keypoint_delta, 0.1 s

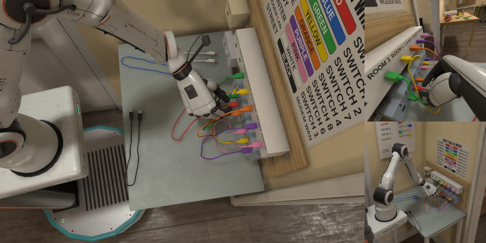R 142 799 335, 67 74 11, 12 3 -99, 4, tips 21 48 177, 22 85 178, 8 62 105, -14 57 94, -31 55 85. Camera 920, -1 95 32, 100 1 0

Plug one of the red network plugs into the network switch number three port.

R500502501499500503501499494t499500500i500501499m500500500r500500500l500500500
